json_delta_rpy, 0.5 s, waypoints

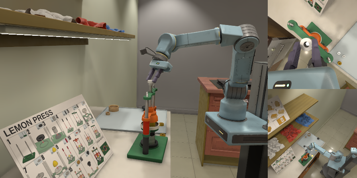R 605 254 335, 48 33 -81, 56 -83 0, 29. Base. Camera 733 1178 495, -6 -97 -22, -100 6 1

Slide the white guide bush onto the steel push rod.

{"arm": {"position": {"x": 0.0, "y": -0.1, "z": -12.9}, "grip": 0.15}}
